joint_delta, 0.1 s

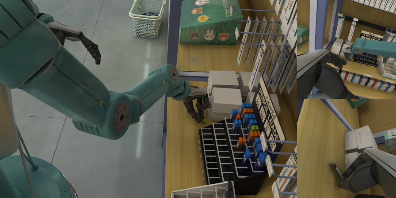R joints 41 2 -25 53 -31 -47 30, 630 -226 435, 2 -42 -91, 100 5 1, 0, tips 14 37 125, 16 54 126, 6 44 70. L joints 11 38 -31 119 67 -38 20, 381 47 620, -30 -77 -57, -94 35 3, 96, tips 15 12 123, 21 -106 124, 4 -106 125. Torso joints 105. Camera 72 -603 1182, 47 52 -71, 75 -66 0

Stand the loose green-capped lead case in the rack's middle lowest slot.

R484506502526509496494500t501507498i501494499m500500499 L500500500500499500501500
